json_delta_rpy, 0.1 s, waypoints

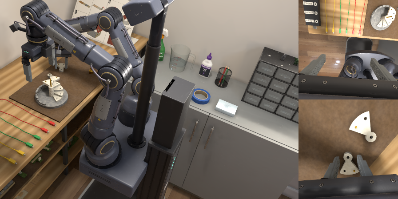R 546 -203 903, 0 0 -100, 79 61 0, 42. L 302 218 1246, 0 0 -100, 0 -100 0, 110. Base. Camera -359 936 1983, 24 -71 -66, -89 -43 14

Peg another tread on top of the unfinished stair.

{"right": {"position": {"x": -0.5, "y": 0.1, "z": -11.5}, "rotation": {"roll": 0.1, "pitch": -0.1, "yaw": -0.3}}, "left": {"position": {"x": 0.2, "y": -0.3, "z": -0.1}}, "base": {"forward": -0.3, "left": 0.0, "turn_left": 0.0}}
